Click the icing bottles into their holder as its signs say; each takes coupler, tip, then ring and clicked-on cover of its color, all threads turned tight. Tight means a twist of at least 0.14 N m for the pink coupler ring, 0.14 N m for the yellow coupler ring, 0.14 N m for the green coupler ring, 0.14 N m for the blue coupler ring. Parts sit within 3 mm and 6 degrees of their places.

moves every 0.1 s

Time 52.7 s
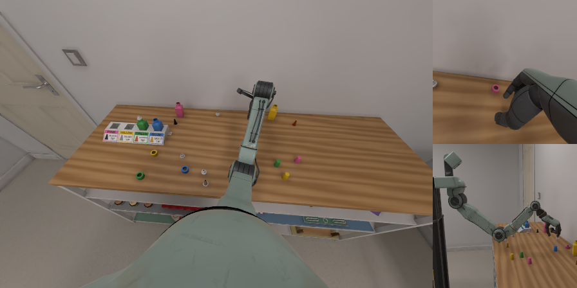C550 R552627416485598510555500583025t520526649i520587650m508553589r487548579e527624318 E505550

R554506502501509501500
R555506503502510501500
R555507503502510500500
R554506503502510500500
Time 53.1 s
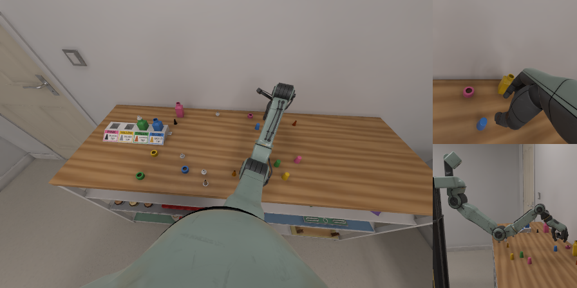C550 R576630417484598513567500575025t520526649i520587650m508553589r487548579e537620318 E505550

R553507503502510500500
R554507503502510500500
R554507503502509501500
R553506503502509500500
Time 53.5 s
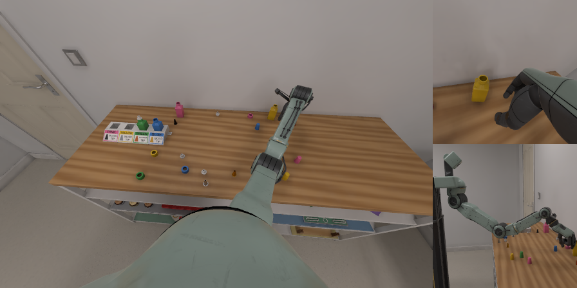C550 R601633419484597517576501564025t520526649i520587650m508553589r487548579e548611318 E505550

R550507502502509500500
R545508502502509500500
R536508502501507499500
R527508503501505499500
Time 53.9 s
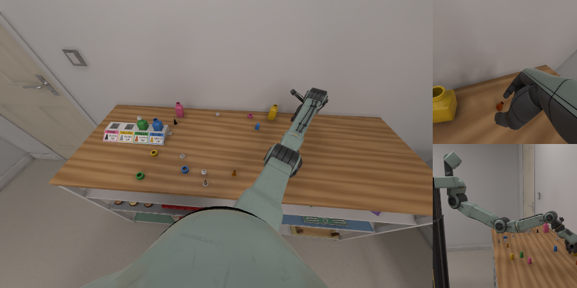C550 R620637420486597521584501555025t520526649i520587650m508553589r487548579e557599319 E505550

R516507502
R507504501501502499500
R502502501
hold
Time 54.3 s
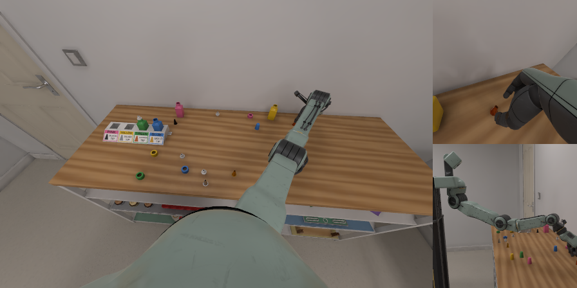C550 R626639421487597522586500552025t520526649i520587650m508553589r487548579e559595320 E505550

hold
hold
hold
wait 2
R499500500
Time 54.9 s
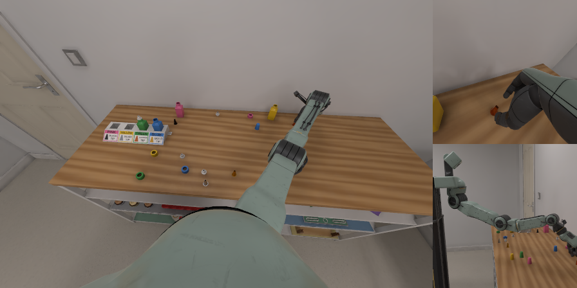C550 R625639421487597522586499552025t520526649i520587650m508553589r487548579e559596320 E505550

hold
hold
hold
R499502501t500503500i500498500
R499505502t500505500i500496500
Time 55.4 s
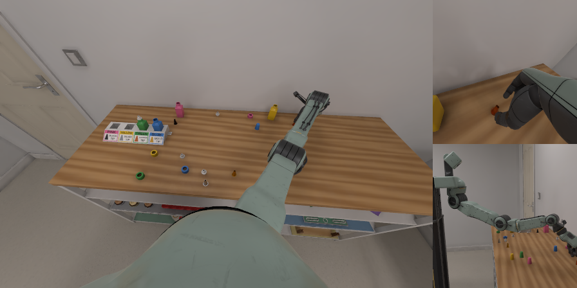C550 R625640421487597522586500552023t520527649i520586650m508553589r487548579e558596320 E505550

R498510502t500505500
R498514503t500504500i500496500
R498516504t500504500i501496500
R498515504t500504500
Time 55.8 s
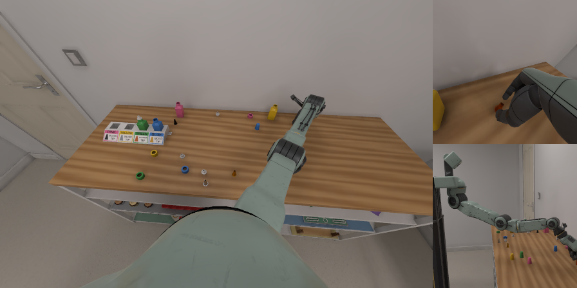C550 R624645422487597522585500552016t520532649i520582650m508553589r487548579e558595320 E505550

R498511502t499504500i500496500
R499507501t500504500
Rt500504500i500496500
Rt500504500i500496500
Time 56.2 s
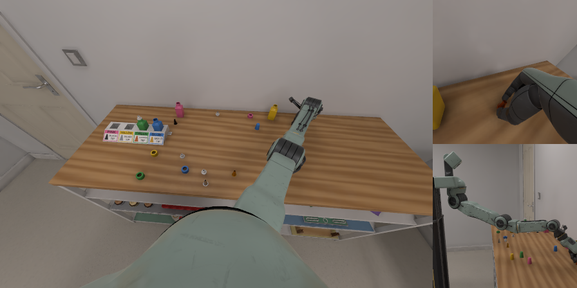C550 R624649423487597522586499552008t520538649i521577650m508553589r487548579e558595321 E505550

Rt500504500i501496500
Rt500504500i501496500
Rt500504500i501496500
Rt499500500i499500500
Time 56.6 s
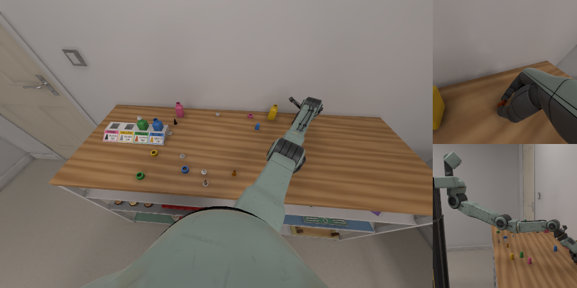C550 R624649423487597522586499552003t520541649i521574650m508553589r487548579e558595321 E505550

Rt500503499i500497499
Rt501507498i501493498m500500497r500500497
Rt501510497i501491497m500500496r500500496
R499496500m500500496
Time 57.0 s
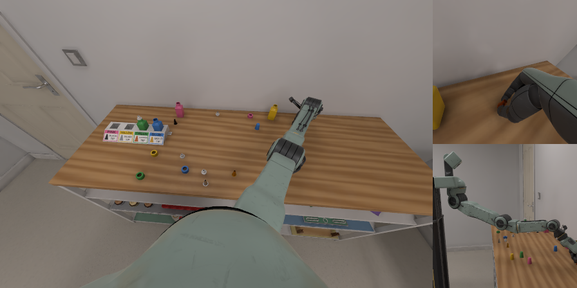C550 R624649423487597522586500552001t519542648i521573650m508553586r487549576e558595321 E505550

R498491500t501510497i501491498m500500496r500500497
R493487500500499500500m500500496r500500497
R486486499500497501500m500500496r500500497
R477487498500496501500m500500496r500501497
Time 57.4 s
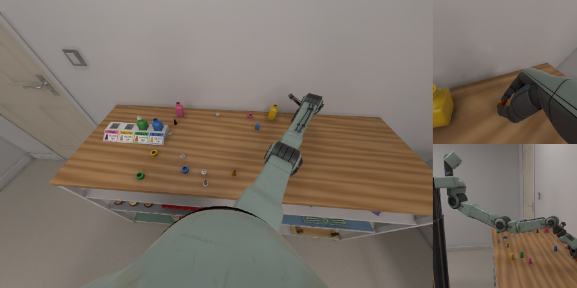C550 R619643423486597522584500554001t519543648i521573650m508553581r487549572e556599320 E505550

R468488498500495500500
R459489498499493500500m500500497r500501497
R453490497499491500500m500500497r500501497
R448491497500490501500
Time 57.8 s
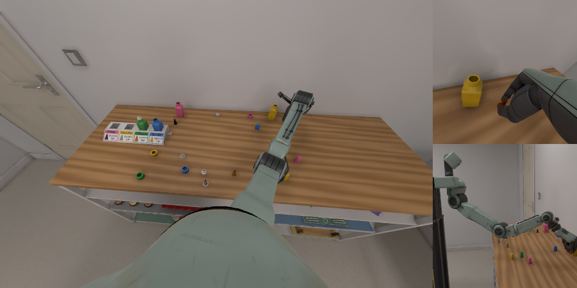C550 R601638421485597520578499563001t519543648i521573650m508553577r487550569e548611318 E505550

R446491497500490501500m500501498r500501498
R445490497499490501500
R445491497499490501500
R445491497499490501500
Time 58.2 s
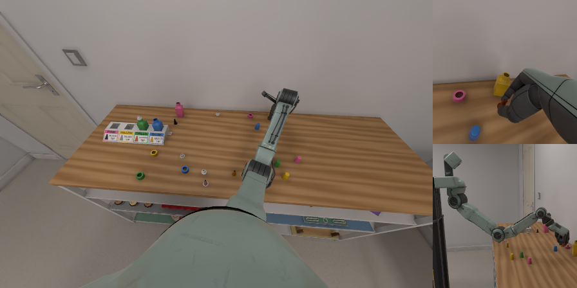C550 R577634419482597518568499573002t519543648i521573650m508554576r487551567e539621316 E505550

R445491497499490501500
R445491498500490501500
R445492498500490501500
R445492497499490500500
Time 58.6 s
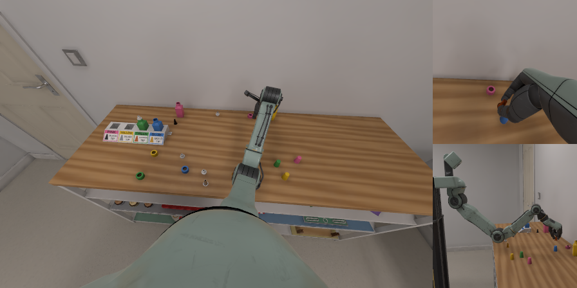C550 R553630417479597515556499583001t519543648i521573650m508554576r487551567e529626315 E505550

R445491497499490500500
R445491497499490501500i502490497r500501500
R445492497499490501500
R445492497500490501500
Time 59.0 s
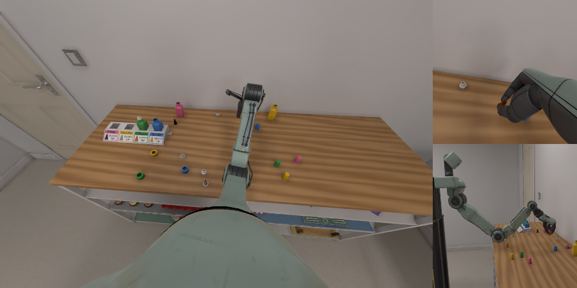C550 R528626415477597512544499590001t519543648i522572650m508554575r487552567e519629316 E505550

R445491497500490501500
R445491497499490501500
R446492497499490500500
R446492497500491500500
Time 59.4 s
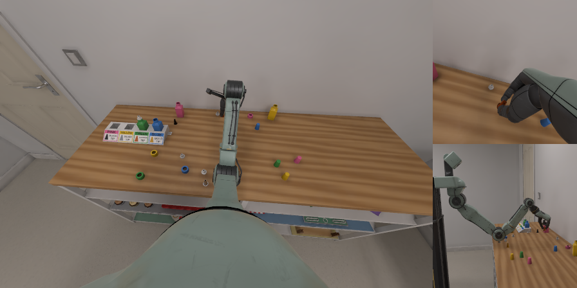C550 R504623413476597508530500595001t519543648i522572650m508554575r487552567e509629318 E505550

R446491497500491501500
R446491497500490501500
R446492497500490500500
R446492497500491500500
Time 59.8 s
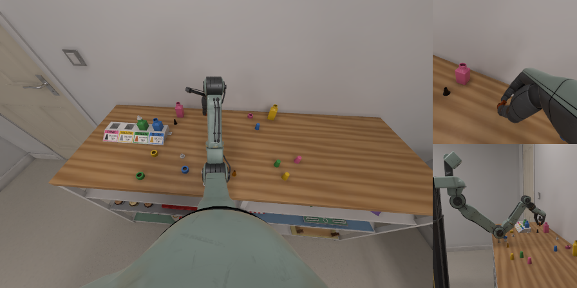C550 R480619411475597504516499599001t519543648i522572650m508554575r487552567e499627319 E505550

R445492497500491501500
R445493497500490501500
R446493497500490501500
R447492497500491500500
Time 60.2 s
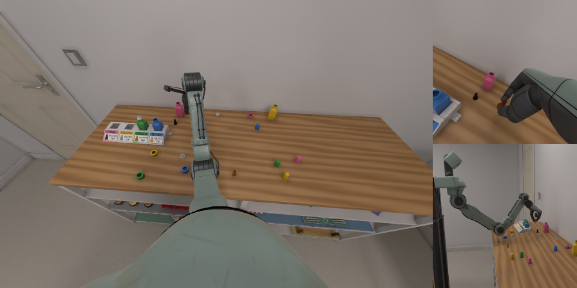C550 R456616409475597500501500600001t519543648i522572650m508554575r487552567e488624321 E505550

R446493496500491500500
R446493496500490501500t503509498
R446494496500490501500
R446494497500491500500
